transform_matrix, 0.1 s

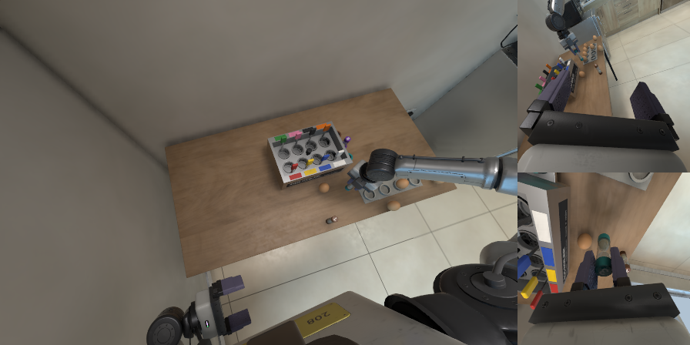R 292 -436 173, 0 -1 -100, -93 -37 0, 23. L 111 64 311, -8 -98 -18, -82 16 -54, 94. Base. Camera 211 -20 901, 32 -12 -94, -36 -93 0
right matrix: 0.368 -0.930 0.002 0.292 -0.930 -0.368 -0.007 -0.436 0.007 0.001 -1.000 0.173; gripper: 0.023
left matrix: -0.562 -0.824 -0.077 0.111 -0.104 0.162 -0.981 0.064 0.821 -0.543 -0.177 0.311; gripper: 0.094
base: 0.000 0.000 0.000

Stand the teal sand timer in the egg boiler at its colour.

right matrix: 0.224 -0.975 0.001 0.331 -0.975 -0.224 -0.002 -0.465 0.003 0.000 -1.000 0.201; gripper: 0.018
left matrix: -0.562 -0.824 -0.077 0.112 -0.104 0.163 -0.981 0.065 0.821 -0.543 -0.177 0.311
